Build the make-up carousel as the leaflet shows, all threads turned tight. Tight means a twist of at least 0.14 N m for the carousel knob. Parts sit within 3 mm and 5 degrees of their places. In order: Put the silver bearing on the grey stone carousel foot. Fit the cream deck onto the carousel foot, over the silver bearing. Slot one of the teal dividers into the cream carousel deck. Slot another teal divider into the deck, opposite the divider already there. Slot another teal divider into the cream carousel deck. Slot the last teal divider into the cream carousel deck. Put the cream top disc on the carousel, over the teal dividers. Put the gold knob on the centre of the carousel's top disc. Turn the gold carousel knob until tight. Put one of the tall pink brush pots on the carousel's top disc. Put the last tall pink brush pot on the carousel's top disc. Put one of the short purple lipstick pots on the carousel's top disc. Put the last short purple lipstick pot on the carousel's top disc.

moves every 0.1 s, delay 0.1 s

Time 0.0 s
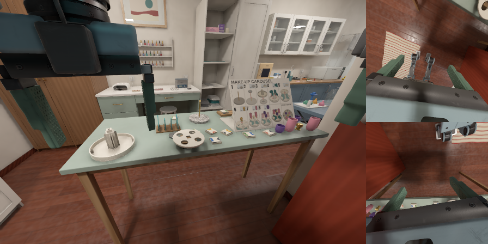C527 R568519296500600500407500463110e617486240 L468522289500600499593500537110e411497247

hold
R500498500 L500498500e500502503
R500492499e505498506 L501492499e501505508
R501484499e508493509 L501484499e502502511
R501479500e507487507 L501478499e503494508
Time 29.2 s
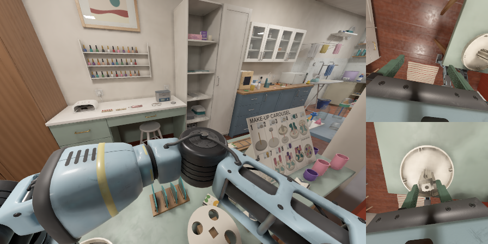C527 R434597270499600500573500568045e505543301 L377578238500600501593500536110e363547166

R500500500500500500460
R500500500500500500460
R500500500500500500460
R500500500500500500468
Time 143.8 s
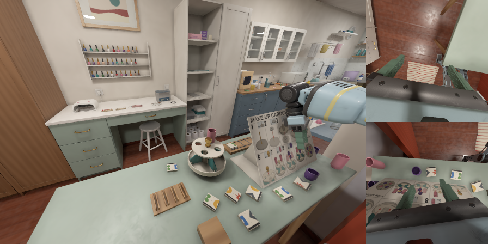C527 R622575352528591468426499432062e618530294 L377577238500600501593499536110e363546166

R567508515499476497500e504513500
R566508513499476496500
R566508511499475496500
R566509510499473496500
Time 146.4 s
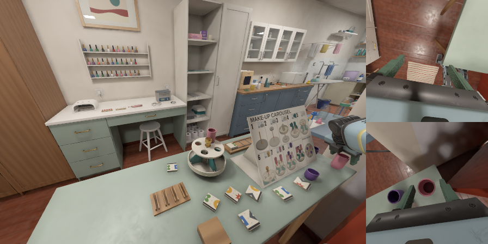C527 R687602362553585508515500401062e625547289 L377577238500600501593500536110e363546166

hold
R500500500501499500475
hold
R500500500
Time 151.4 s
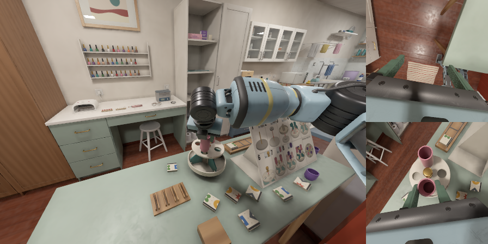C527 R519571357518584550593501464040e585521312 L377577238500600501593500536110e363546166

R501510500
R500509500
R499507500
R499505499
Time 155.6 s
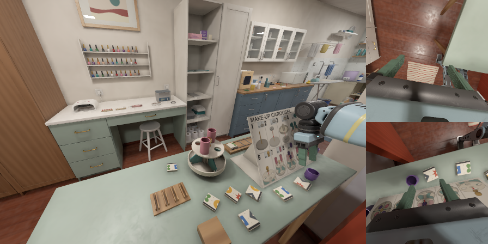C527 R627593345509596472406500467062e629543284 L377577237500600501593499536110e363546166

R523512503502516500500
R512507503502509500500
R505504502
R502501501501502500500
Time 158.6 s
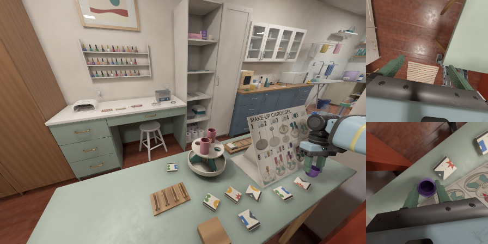C527 R636604346500597474400501501040e629546284 L377577238500600501593500536110e362546166

R458464498500519500500
R450469495500520500500
R445474493499520500500
R443478491499520501500
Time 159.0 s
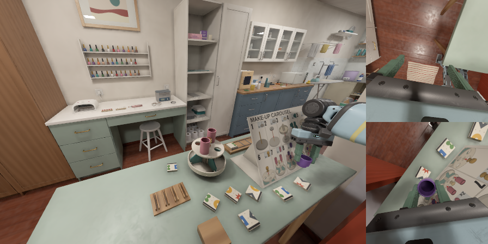C527 R617590345494597475404501528040e630543282 L377577238500600501593500536110e363546166

R442482489500520501500
R442485486500520501500
R441486485499520501500
R441488485499520501500
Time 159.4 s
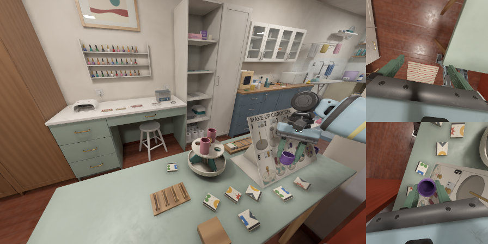C527 R593582340487597479416501555040e630543282 L377577238500600501593500536110e363546166

R440489486500521500500
R439491490500523500500
R439492497500524501500e486484516
R442496511500525501500
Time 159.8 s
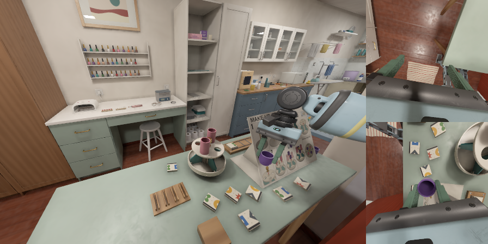C527 R568577335481597484438501579040e628540285 L377577238500600501593500536110e363546166

R446498525500526501500
R453501538499525501500
R460502546500523501500
R467504544501521501500
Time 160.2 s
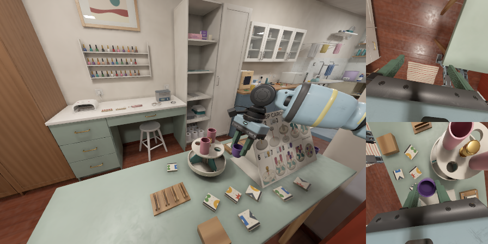C527 R546576346476597491470502595040e617532296 L377577238500600501593500536110e363546166

R472504536501518501500e471492520
R479503524501513500500e478492513
R487502513501508500500
R493501506
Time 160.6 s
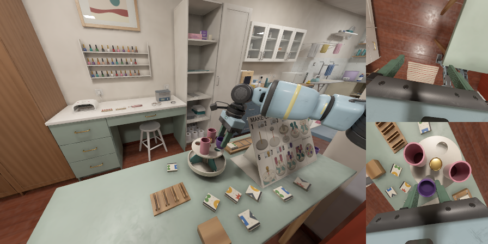C527 R536578359475597497493501600040e604528305 L377577237500600501593500536110e363546166

R497500504500502501500
R499500502
hold
hold
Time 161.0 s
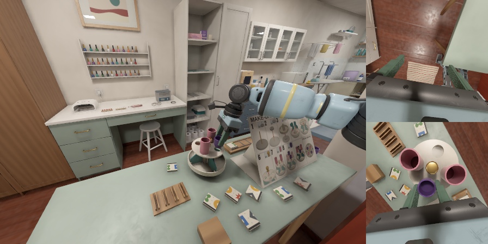C527 R534578361474597498496501600040e602528306 L377577237500600501593500536110e363546166

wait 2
R500504499501500500500
R500508499
R500510499
R500510499
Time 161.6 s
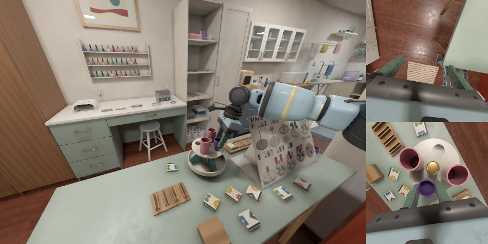C527 R534580360474597499496500600040e603529306 L377577237500600501593500536110e363546166

R500509499
R500508500
R500507500
R500505500
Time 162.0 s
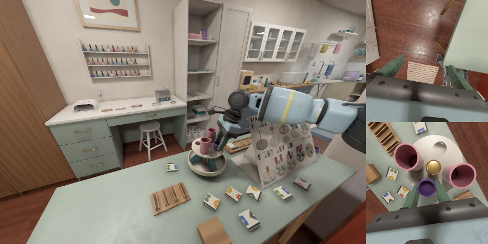C527 R534583360474597499496500600040e603530306 L377577237500600501593500536110e363546166

R500504500
hold
hold
hold
R500503500500500499513
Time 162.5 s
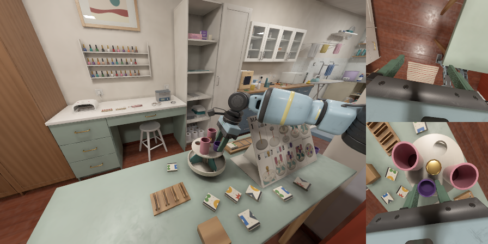C527 R534584360474596499496500600040e604531306 L377577238500600501593499536110e363546166

hold
hold
hold
hold
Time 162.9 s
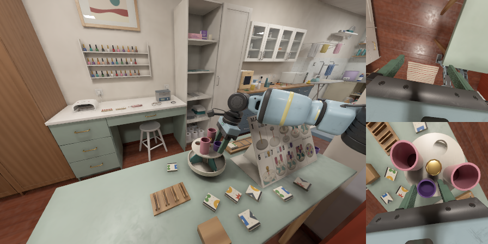C527 R534585360475597499496500600053e603531306 L377577237500600501593500536110e363546166

hold
R500493500
R500485500
R499475500
R499467500e497487498
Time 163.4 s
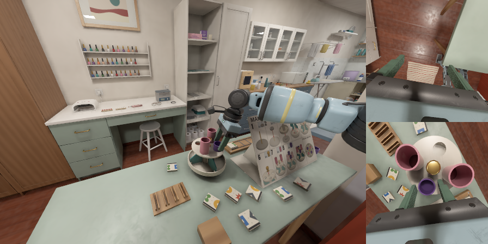C527 R534581360475597499496500600053e603530306 L377577237500600501593500536110e363546166

R500458500500499500500e494481498
R501453500500497500505
R501459499500489498500
R502467499501481496500
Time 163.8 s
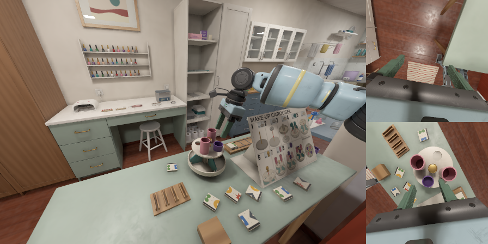C527 R534563360475597498492500600058e601524306 L377577238500600501593500536110e363546166

R502477500501473494500
R503483500502469493500
R504486500503467493500e483489504
R504486500504467493500
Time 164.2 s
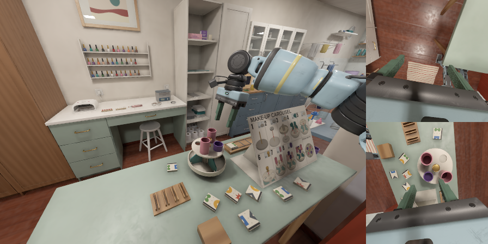C527 R536553360485599492453500588058e594519308 L377577237500600501593500536110e363546166

R504486501505467494500
R503486502505467495500
R503487502505471496500
R502489501505475497500
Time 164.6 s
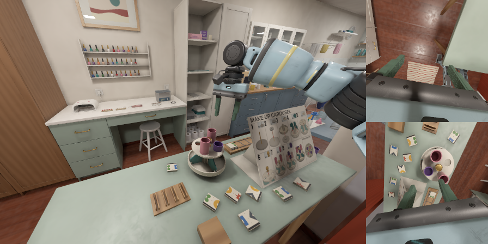C527 R537547361497600495417500556058e589516309 L377577238500600501593500536110e363546166

R501492501504482498500e499494497
R501496501502490499500
R500498500501495499500
hold
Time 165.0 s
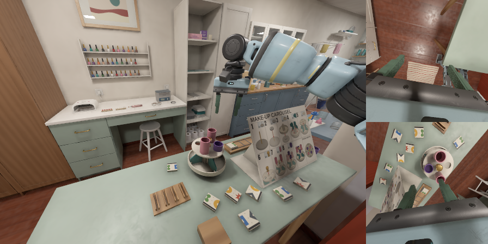C527 R537544361500600499407500536058e588514308 L377577237500600501593500536110e363546166

R500500500500499500500
hold
hold
hold
B502498500
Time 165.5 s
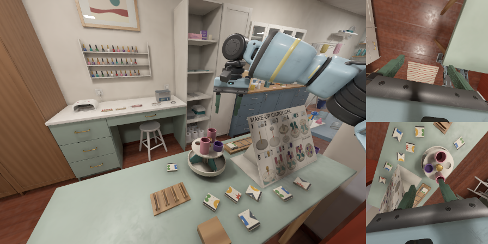C527 R537544361500600500406500534058e588514308 L377577237500600501593500536110e363546166

B508493499
B516486498
B523478496
B529472495
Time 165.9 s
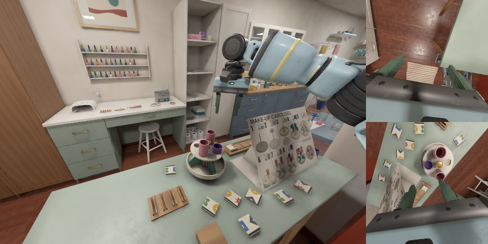C527 R538544361500600500406500534058e588514307 L377577238500600501593499536110e362547165

B533469495
B535467495
B535467495
B533470495
